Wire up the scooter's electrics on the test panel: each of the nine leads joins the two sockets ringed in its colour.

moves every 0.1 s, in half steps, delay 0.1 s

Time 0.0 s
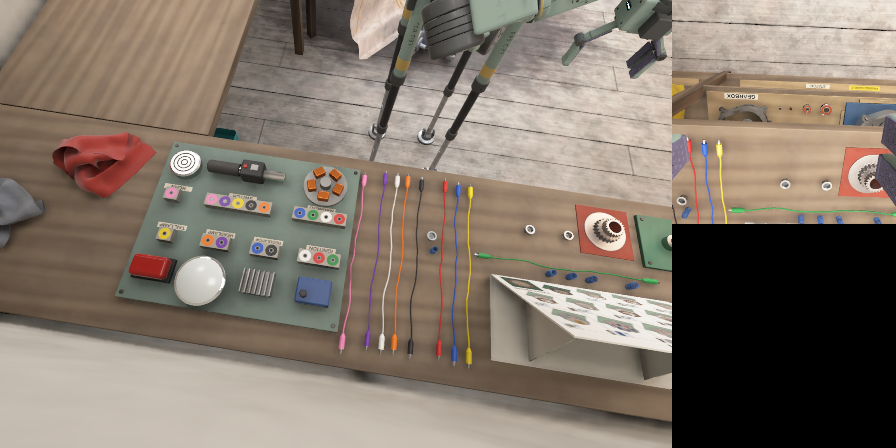C570 R634623380500600500599500490120e555606381

hold
B503497500
B510491500
B521482500
B531473500
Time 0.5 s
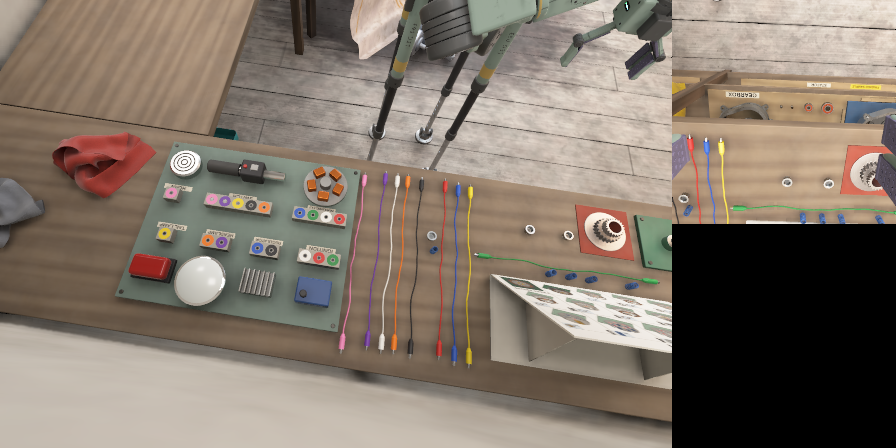C570 R632623378500600500599500490120e554606380

B537466499
B541462499
B541463500
B540465500
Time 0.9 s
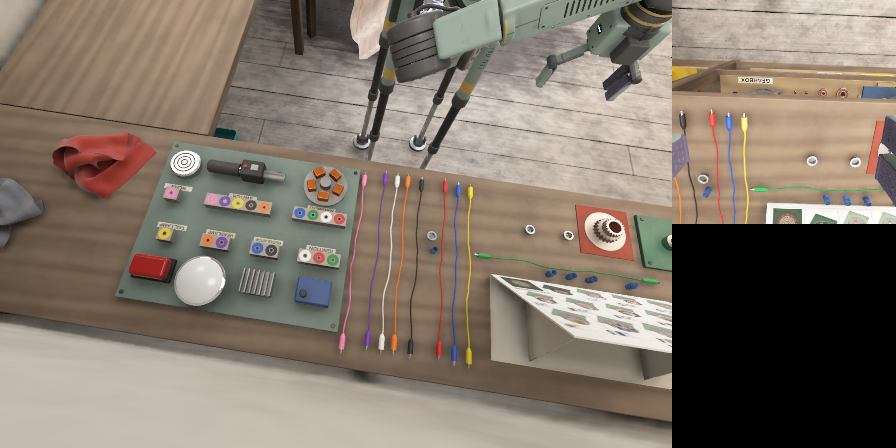C570 R616623364500600500599500490120e539606367

B535470500
B526477500
B516486500
hold
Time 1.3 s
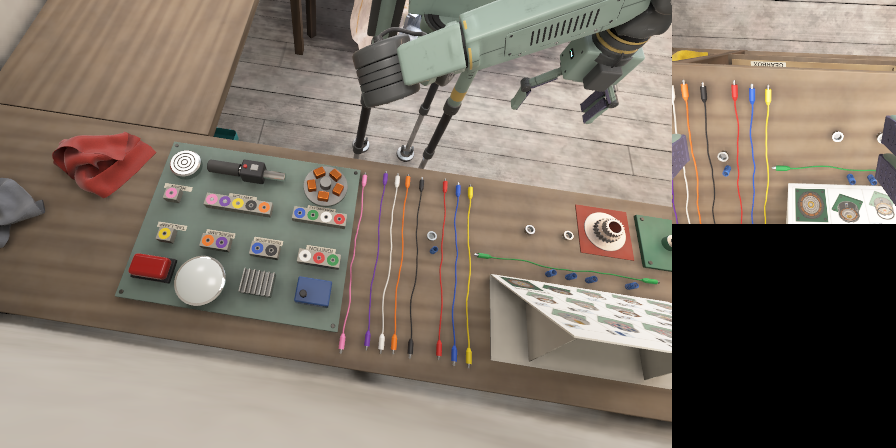C570 R603624352500600500599500490120e525606354

hold
hold
hold
hold
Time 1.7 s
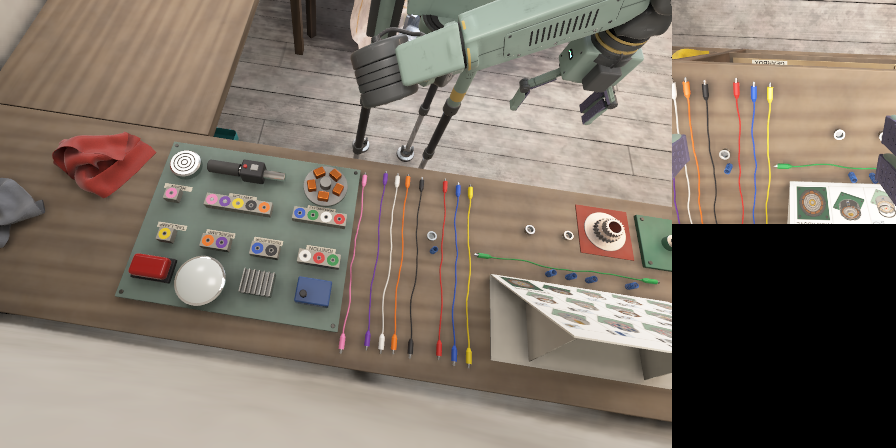C570 R603623352500600500599500490120e523606353

hold
hold
R482504495496516501460
R464510491493532500460
R445514484487550499460
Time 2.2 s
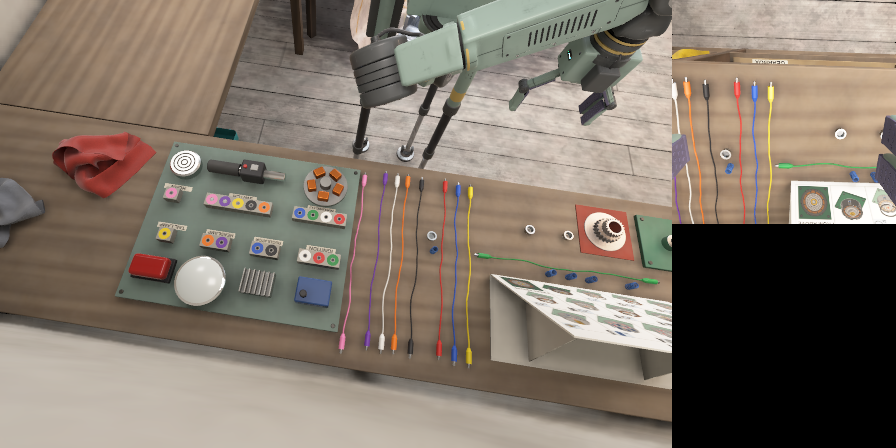C570 R601624351500600499599500486119e522606354

R436518481486560497460
R425520479483568497460
R418522479482574495460
R416522478480576492460
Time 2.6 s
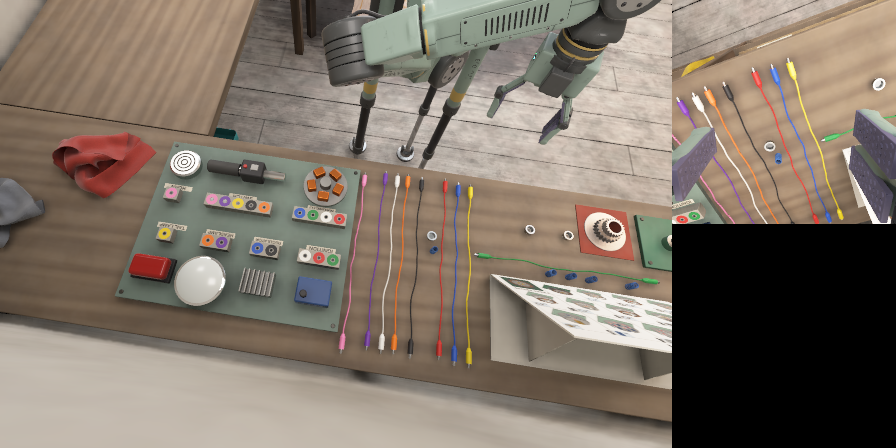C570 R588627348499599489585496448087e509607365

R415522476480576489460e431514594
R414524474478576486460
R414522477479574483463
R416524478479574480500
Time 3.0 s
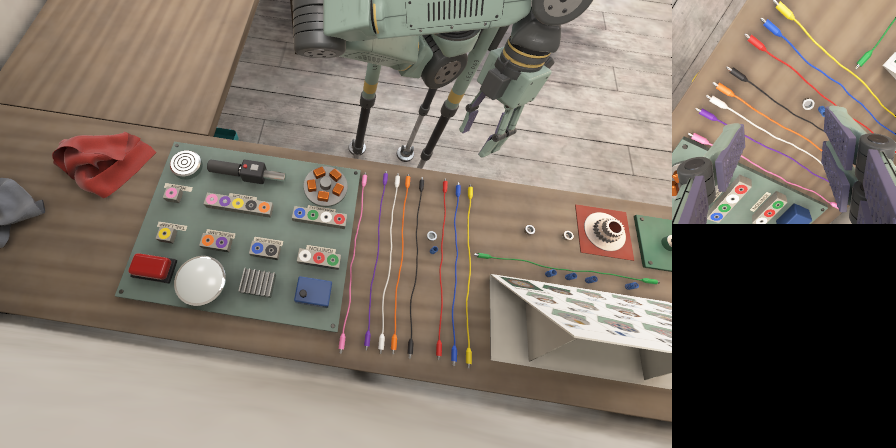C570 R571632343497597476545480413051e495610384

R416524478479574480500
R415524476480574478500
R414522477477574474500
R412524475476572473500
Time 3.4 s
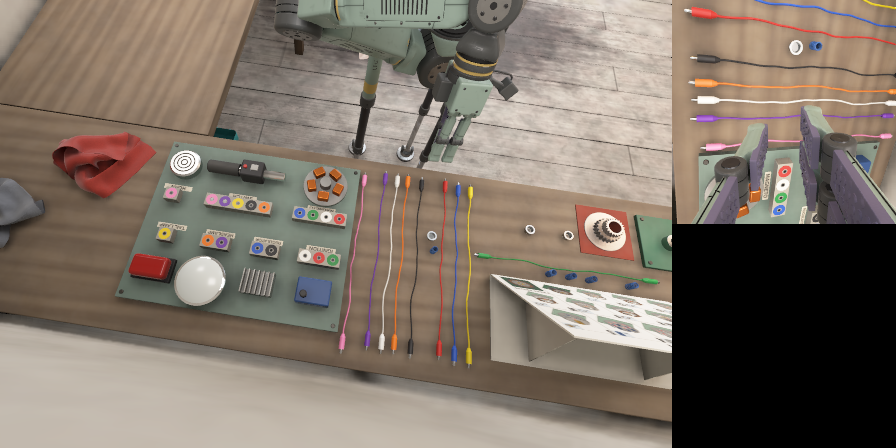C570 R554637338495593464492464407023e486617402

R415524476477570470500
R415524476477568467500
R416524478476568465500
R416524478475566464500
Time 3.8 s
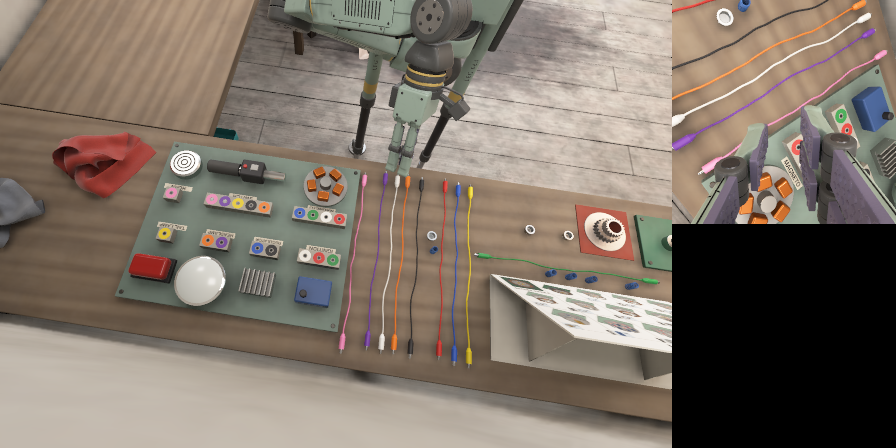C570 R536642333494587452441458431023e481627419

R415524476475564461500
R415524476476562458500
R419522478476560458500
R428520480478552462500
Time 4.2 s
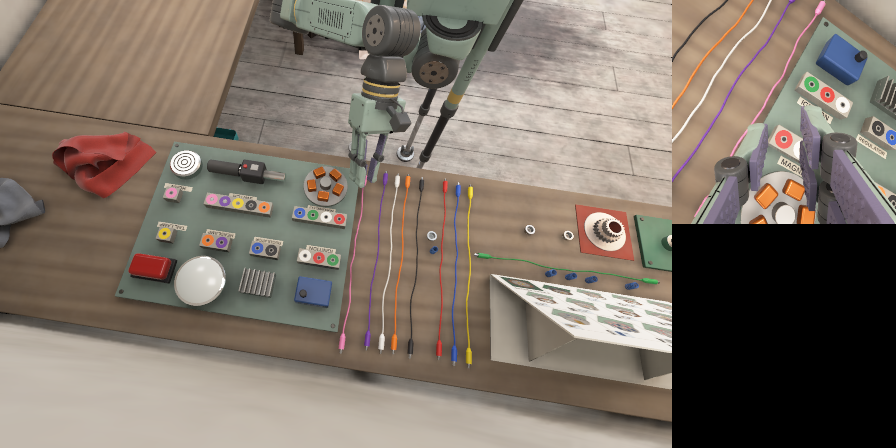C570 R518647328492580441408471474023e479639432

R440518483482544466500
R454514486485534474500
R463512489488526479500
R481506494494514487500
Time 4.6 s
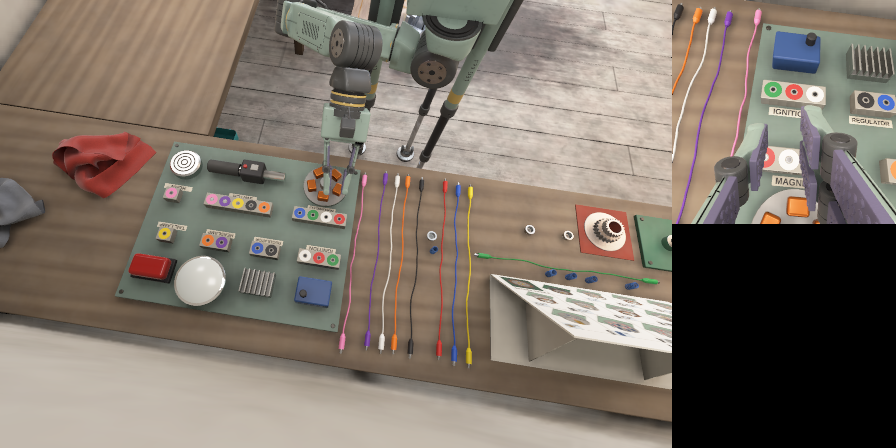C570 R505651325490574433400494508023e479650439

R492502498
hold
hold
hold
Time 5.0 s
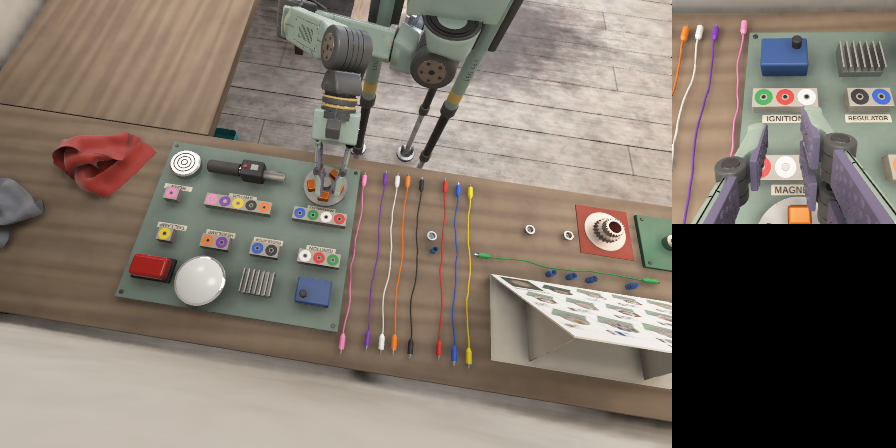C570 R502652324490572431401500514023e480652439

hold
R503500483500512490508
R506500467501526477500
R510500447505538465500
R510500437505548458500
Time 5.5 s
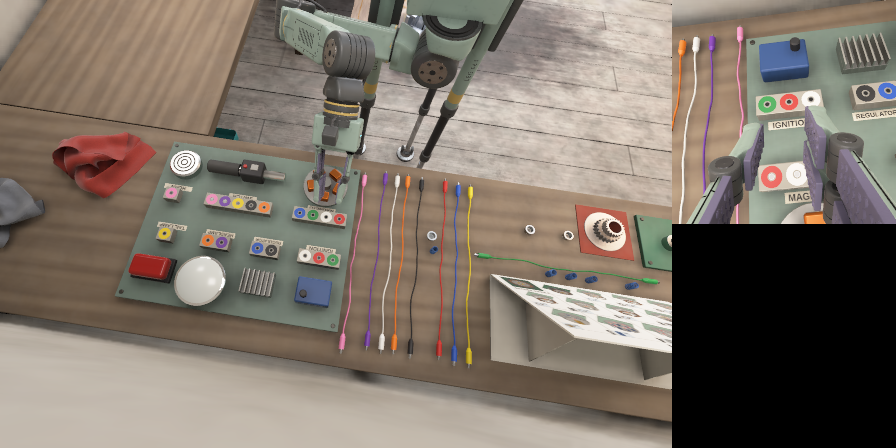C570 R503652320490574433404511526031e479650436

R512500429506558452500
R511498422505564451500
R512498419505566451500
R513500420506568452500
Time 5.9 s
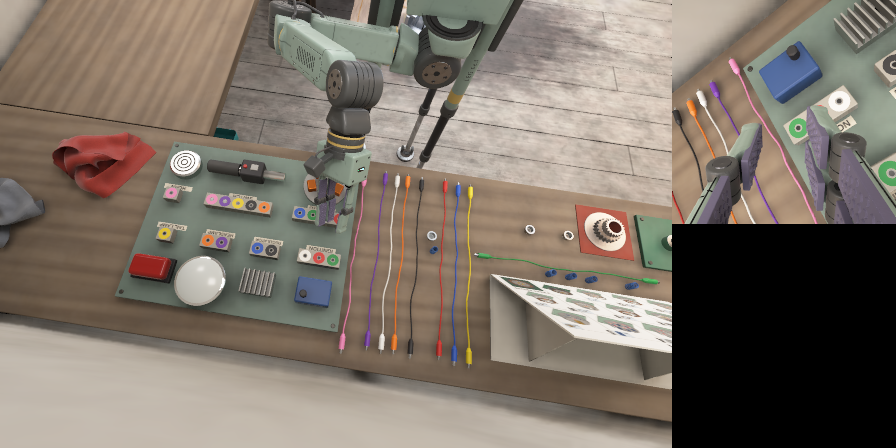C570 R505652304490580441431538562031e478641418

R513500420506570452500
R514500418505572455500
R512500419505572458500
R514498418505574458500
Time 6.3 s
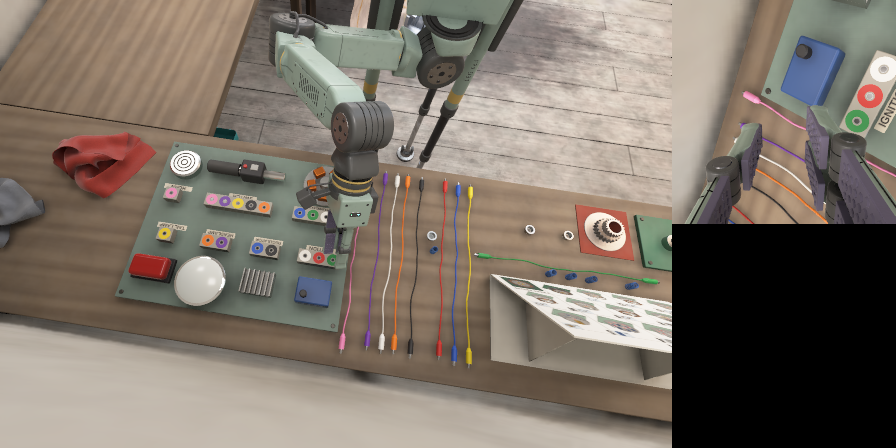C570 R508652287490586450484549586031e481633399

R513498420504576461500
R513502420505576462500
R511506422505574465500
R511512424507574468500
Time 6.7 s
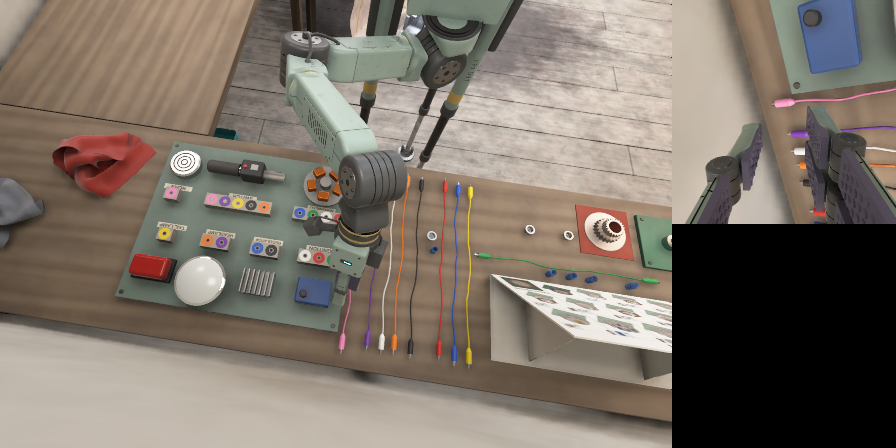C570 R510652271491591459543541580031e489628379

R509522433511572470500
R509538443515568473500
R505564455520562476500
R503584469524554479500
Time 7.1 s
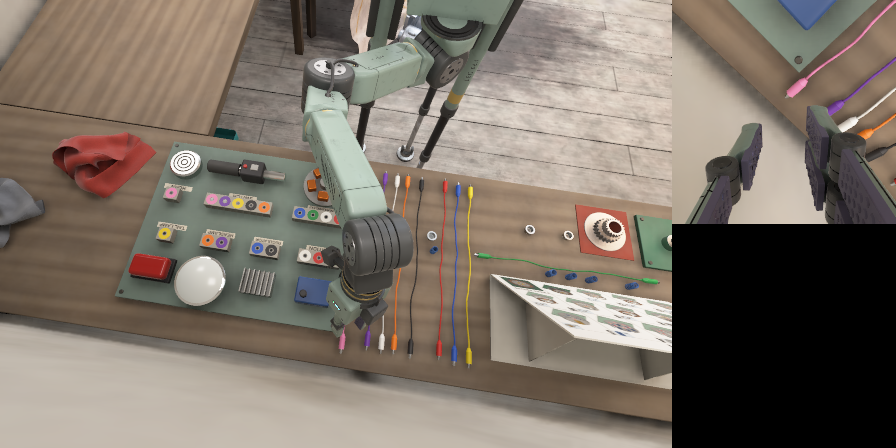C570 R512657258493596472583521551031e500627361

R500596483526544482500
R500594493525534487500
R501578497520524491500
R501556497515516494500e529510475
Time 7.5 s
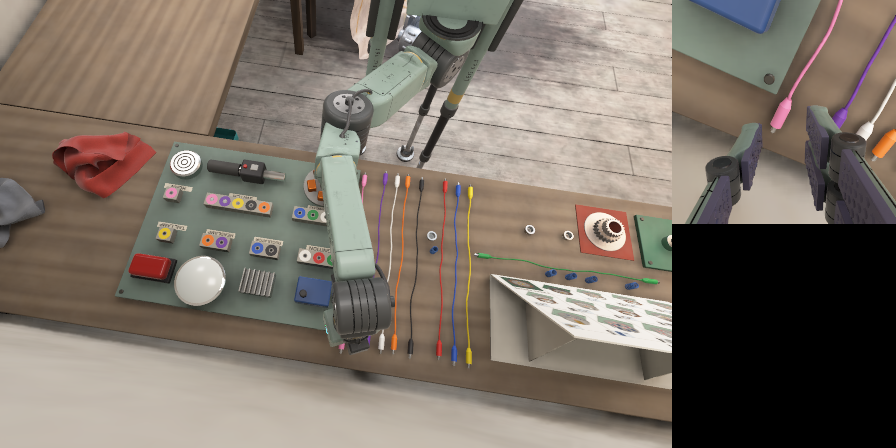C570 R512676254499600491596503526031e510634349

R497528499508510497500e517494486
hold
hold
hold
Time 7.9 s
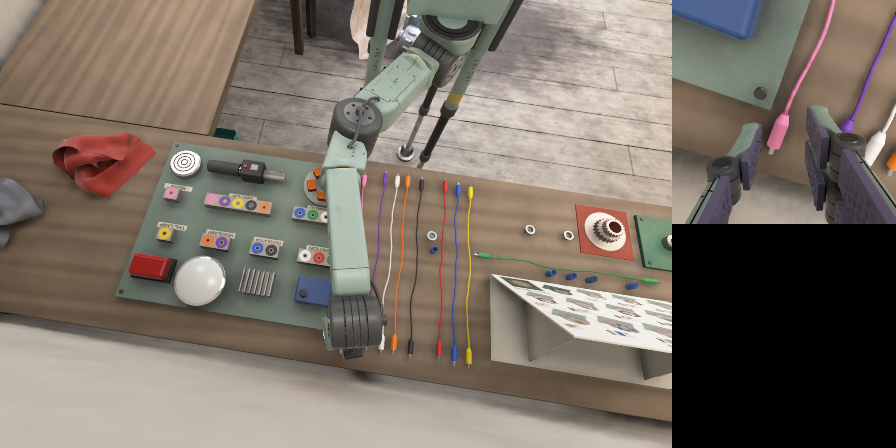C570 R512682254501600497598500520031e514635345

R500516500e497494502
R497530499e496490505
R496538501e495492503
R497532499e497498502
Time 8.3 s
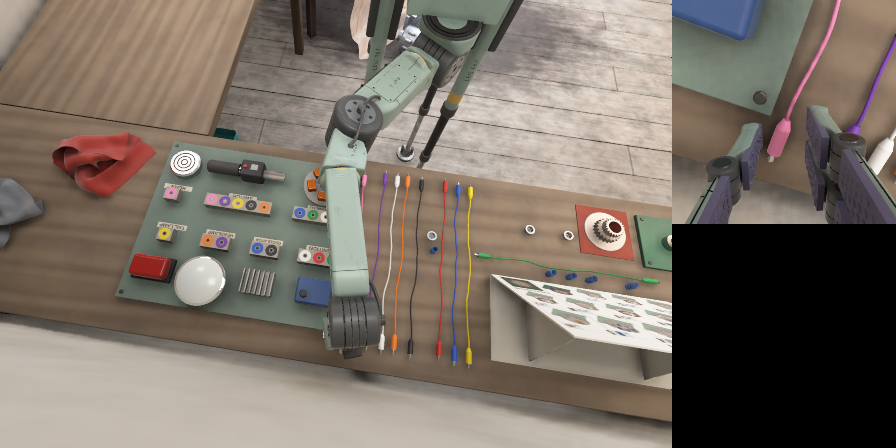C570 R512685254501600496598500520031e513634346

R500520500e497500499
hold
hold
hold
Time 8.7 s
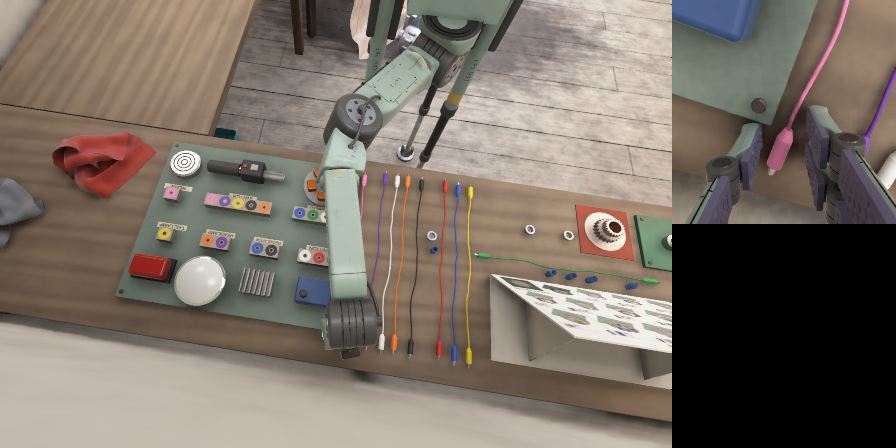C570 R512689254501600496598500520031e513634347

R500500500500500500478
hold
hold
hold
hold
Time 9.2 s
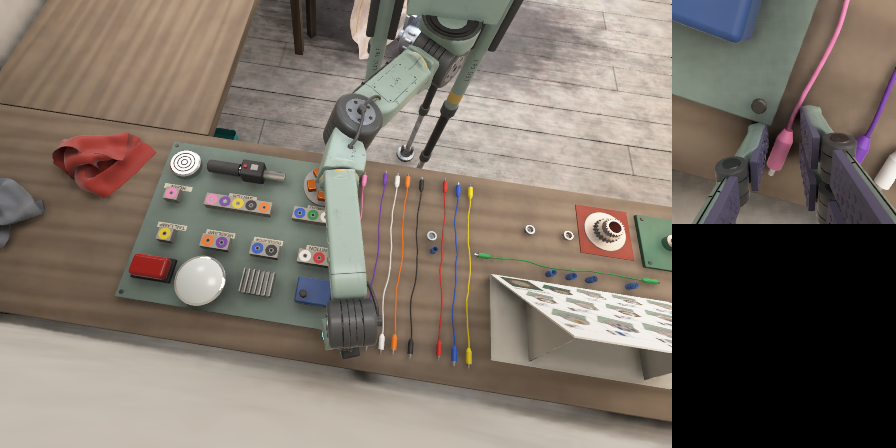C570 R512689254501600496598500520018e513634347

R504500502
hold
hold
hold
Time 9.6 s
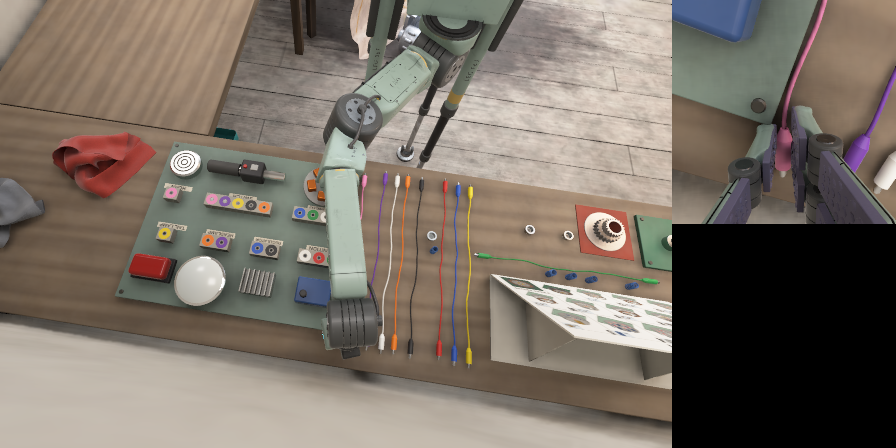C570 R512689254501600496598500521010e513634347

R503476501500496500500
R510450500498492501500
R532422500494480502500
R552412498492464503500
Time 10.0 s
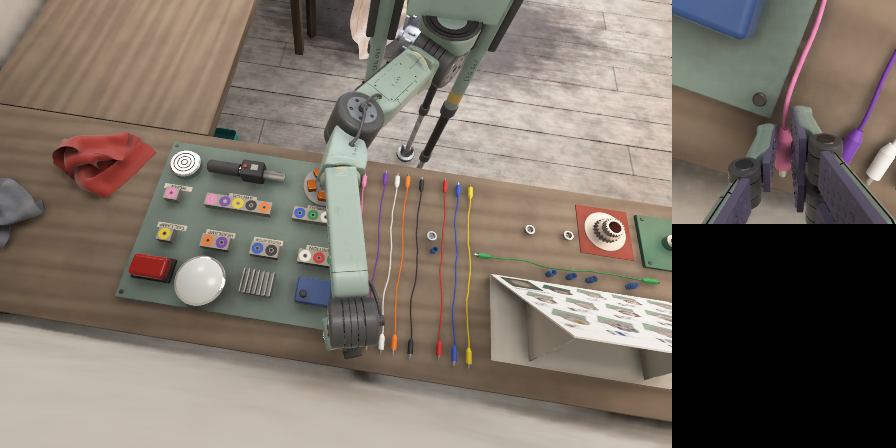C570 R512684254501600496597500523010e513631347

R567398495489452505500
R576388494488446508500
R577386495487446509500
R579386494488446511500
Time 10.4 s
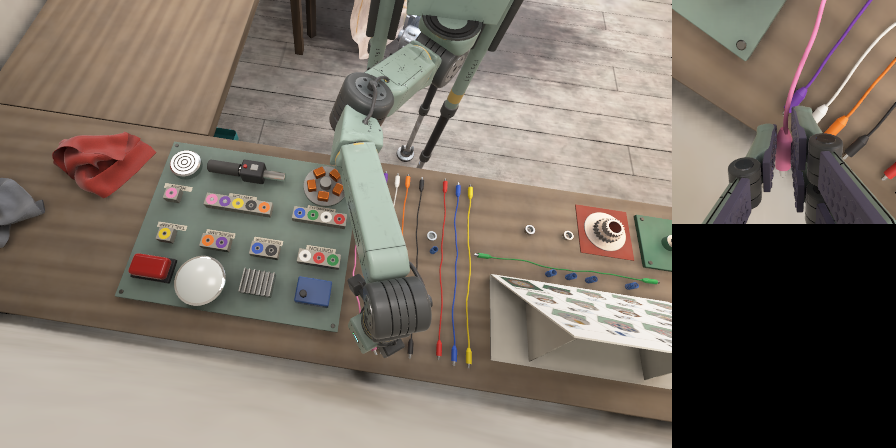C570 R525664253499599489586507551010e516621348

R577388495488448511500
R577386495489446512500
R575386496487446514500e552464491
R568384499487442516500e550468495
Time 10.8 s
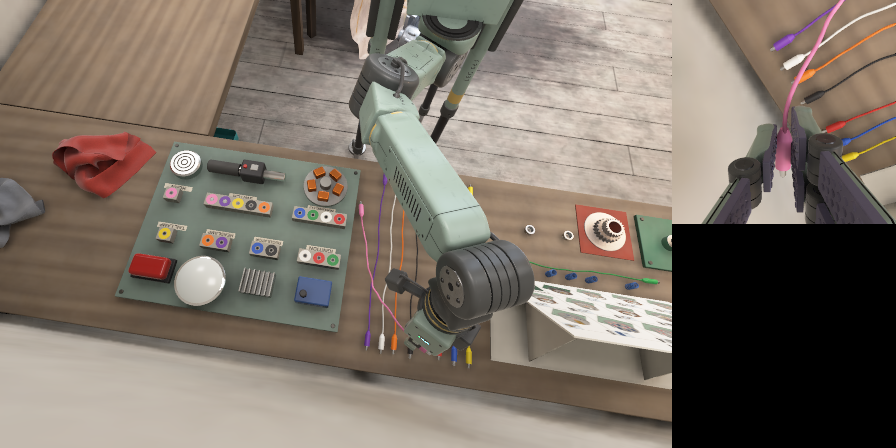C570 R541640252497598479559518578010e525611348

R521404520486436522500e502478513
R468426539485430525500e448484541
R417460555487434524500e400508559
R387486561489442522500e384526571
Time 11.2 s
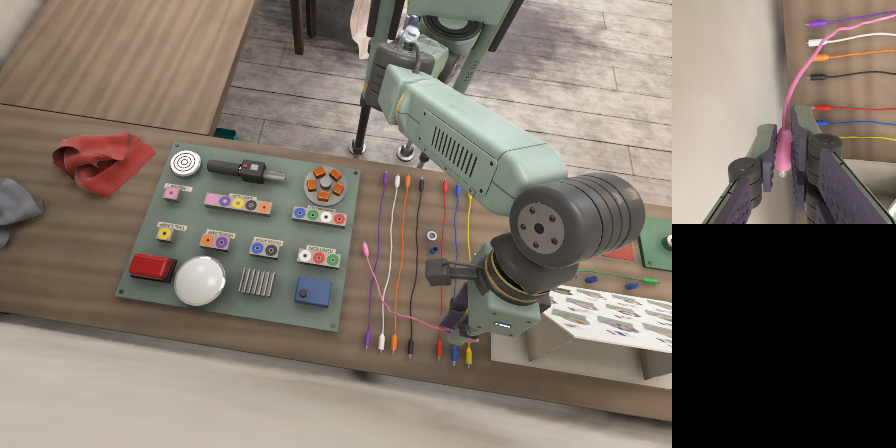C570 R547620256495595468516532593010e527606351

R373506563490450521500
R370508565492452523500
R371508567492452523500
R376508564493454522500
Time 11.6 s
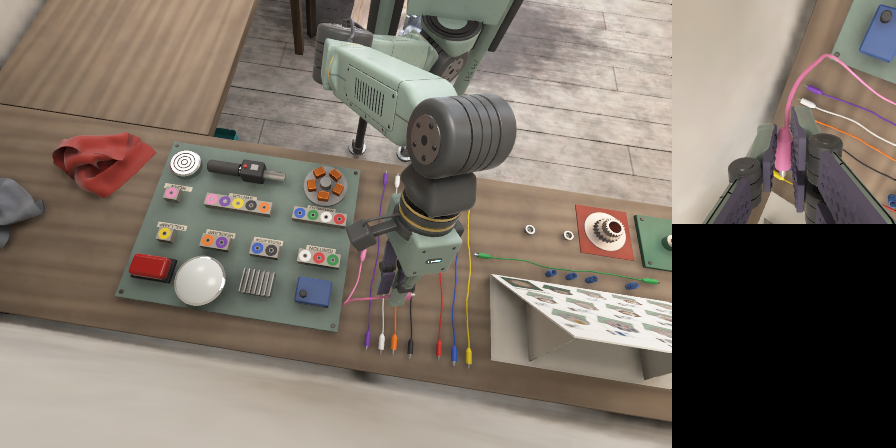C570 R523619269494591459474539588010e504611368

R375508565493454525500
R375508565492454527500
R376510564492454527500
R379514564492456527500
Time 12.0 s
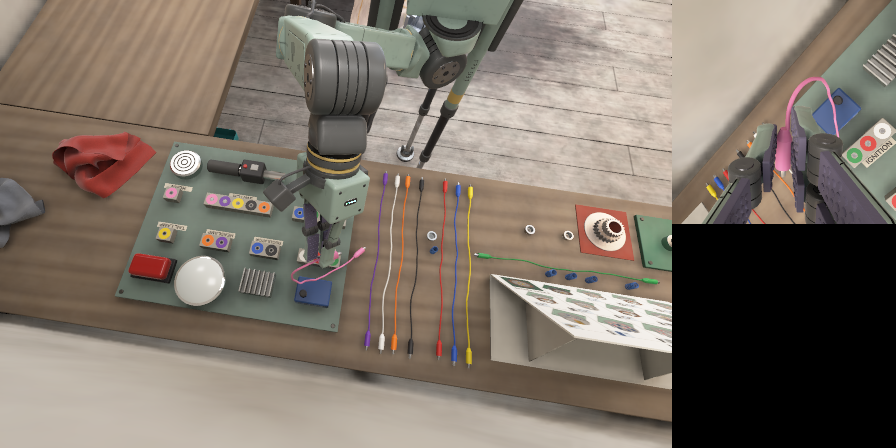C570 R497620283493587451440536572010e489618386

R377524565492460527500
R381532567492464527500
R389544565493468525500
R387554566492470523500
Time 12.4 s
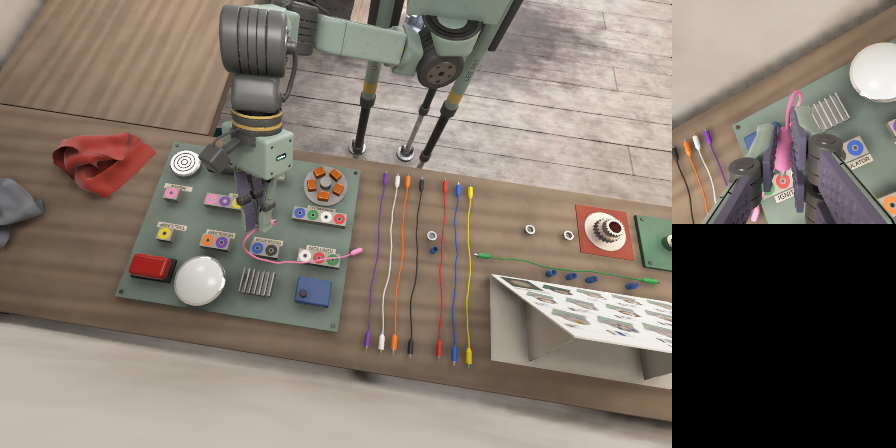C570 R473624296492582444417526549010e481628403

R392560565492472523500
R392564565492474523500
R396566564492474523500
R400570562492476523500
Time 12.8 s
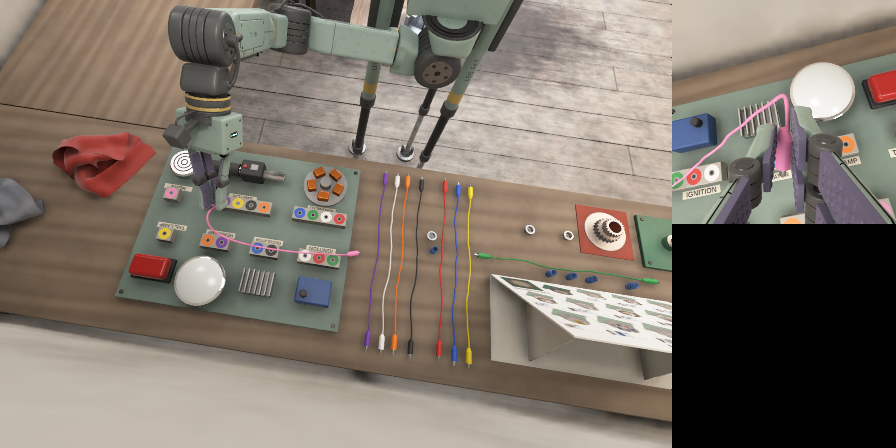C570 R450636310491577437405513530010e477642418

R418580550494482519500
R439590538496486515500
R465596519
R485598510498496504500
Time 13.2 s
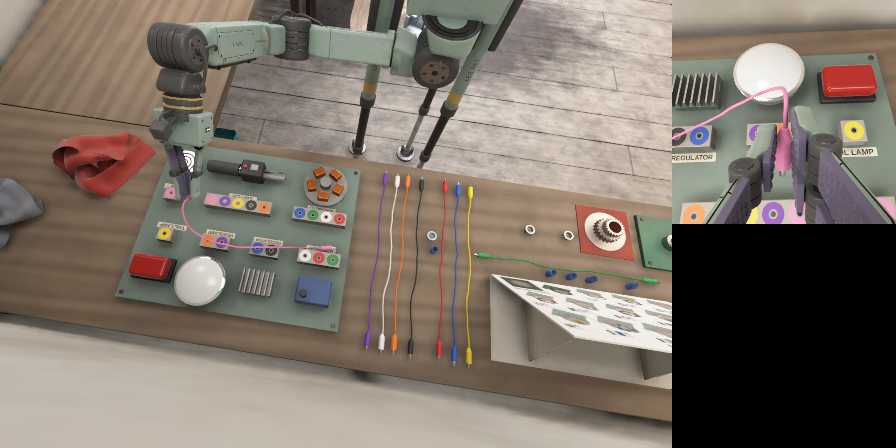C570 R433652320490573432401502516010e477656428

R497592502
R498584501
R501568502
R502550503
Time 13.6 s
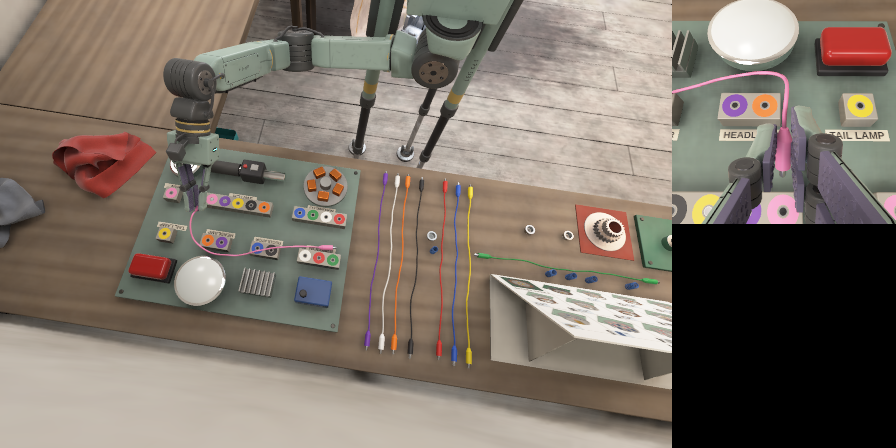C570 R431672322490572431401500514010e479669432

R501528504
R500510507
R502496513
R504492517
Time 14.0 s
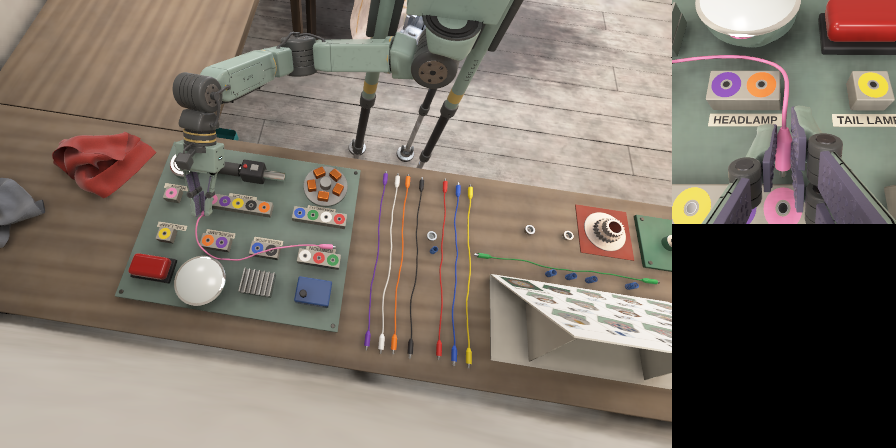C570 R431679322490572431401500514010e481674434

R503492518
R501492516
R500494514
R501496509
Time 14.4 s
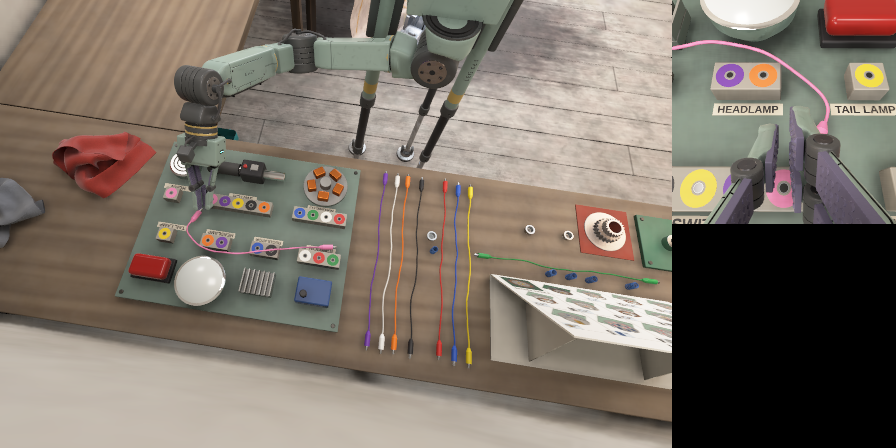C570 R432677326490572431401500514008e481673436

hold
hold
R500500500
hold
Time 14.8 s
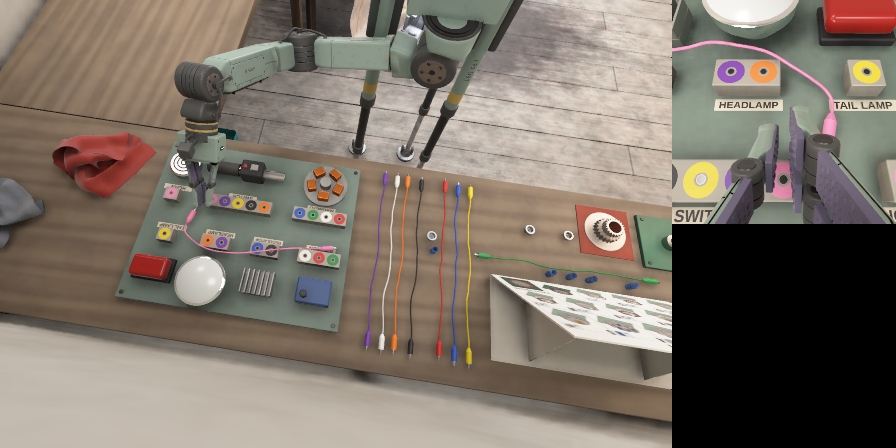C570 R432677327490572431401500514008e481673437

hold
hold
hold
hold
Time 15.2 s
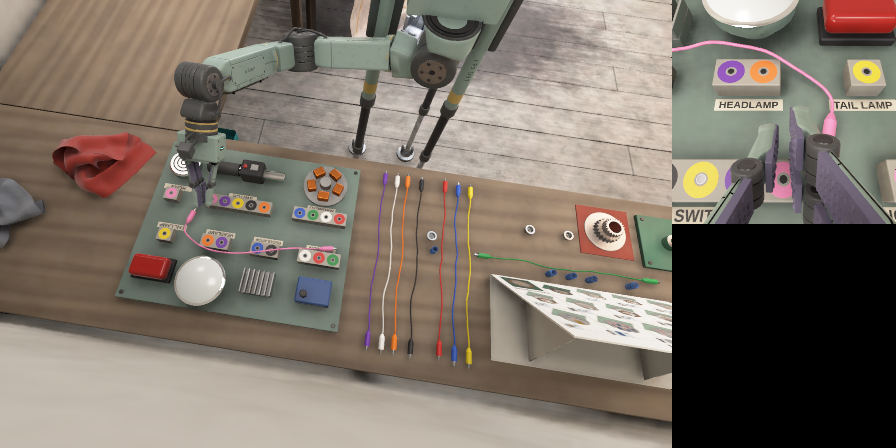C570 R432677327490572431401500514008e481673437

R500474500500500500511
R500446500
R500418500
R500414500
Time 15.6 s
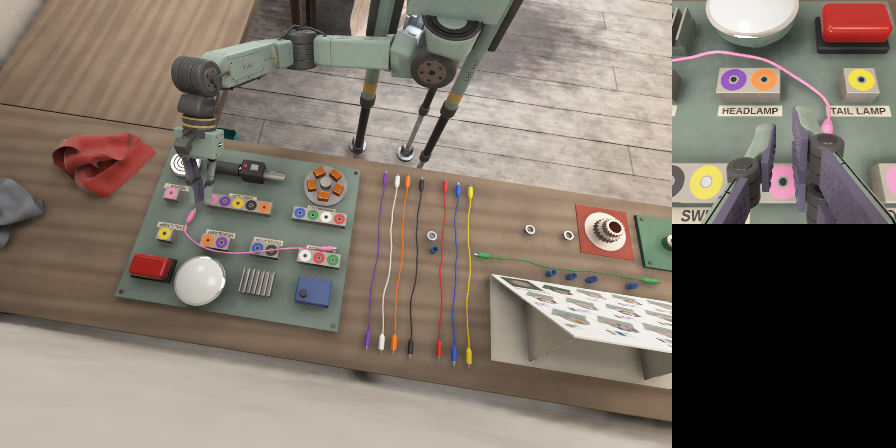C570 R432671327490572431401500514015e480670437

R500422500
R500442500
R500470500
hold
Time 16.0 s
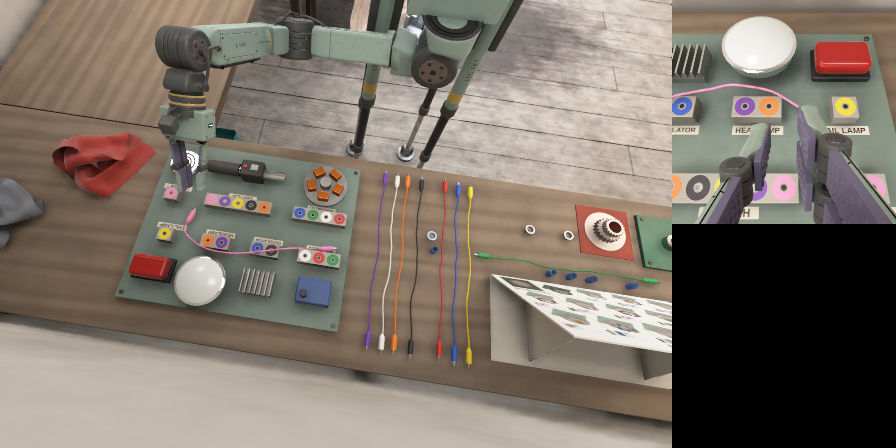C570 R432656327490572431401500514019e479660434

hold
hold
B504494500
B511485500
B518476500
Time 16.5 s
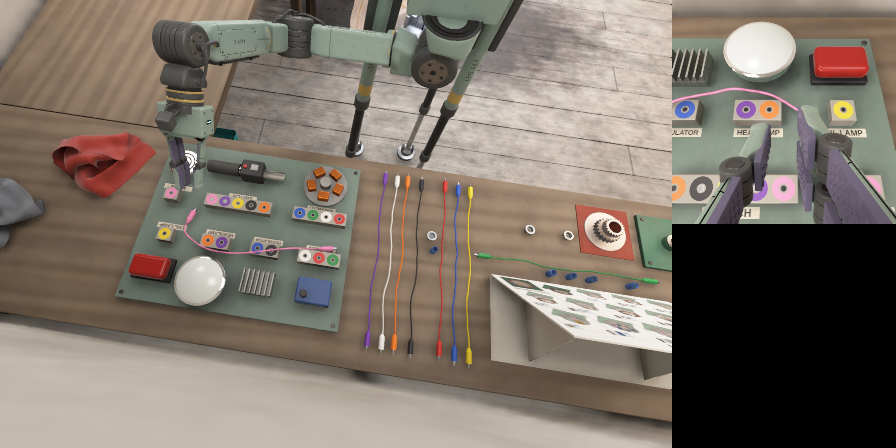C570 R431654327490572431401500514019e478659433

B519475499
B515480499
B507491500
hold
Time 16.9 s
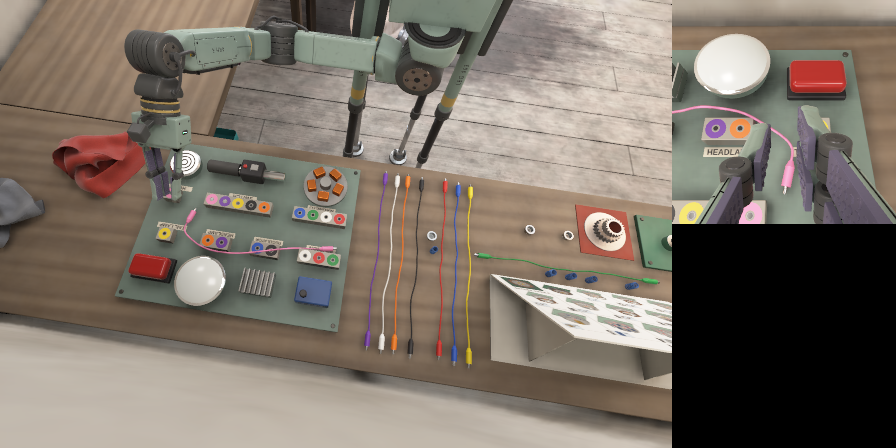C570 R420655321490572431401500514019e468659428

hold
hold
hold
hold
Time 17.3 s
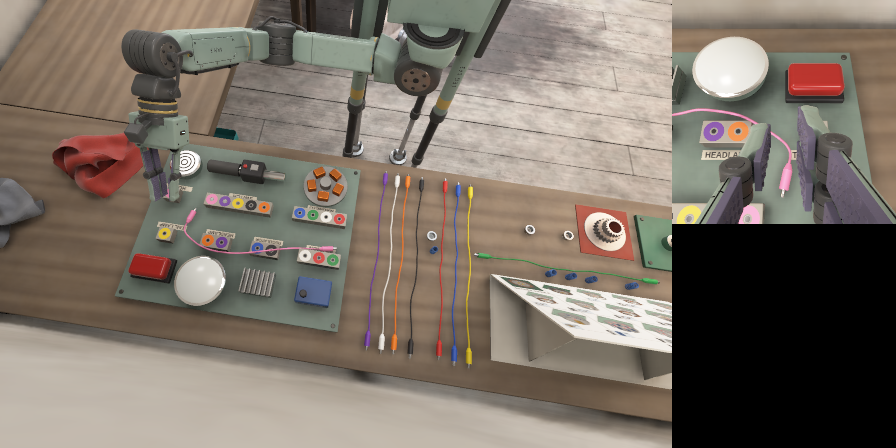C570 R421655321490572431401500514019e468659427

hold
R500506500509504499504
R499512498519506499500
R499516496526510499500
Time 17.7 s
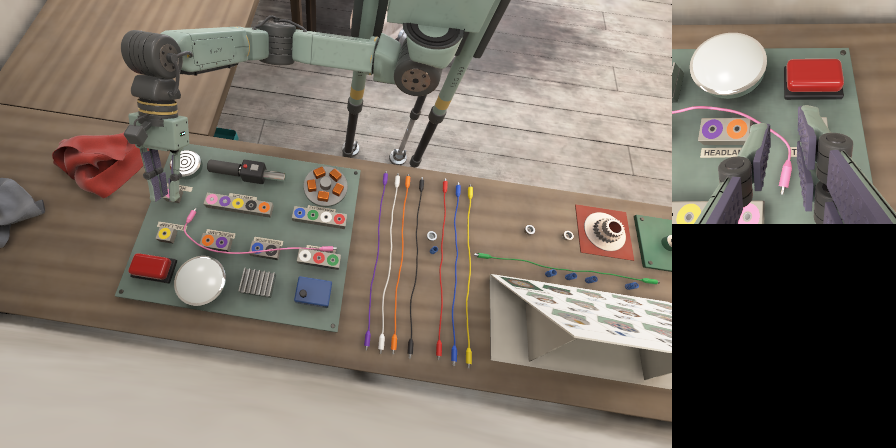C570 R421656321490575434401500516021e467659427

R499522496533514499500
R499526496539518500500
R499528496543518499500
R499532496545520498500
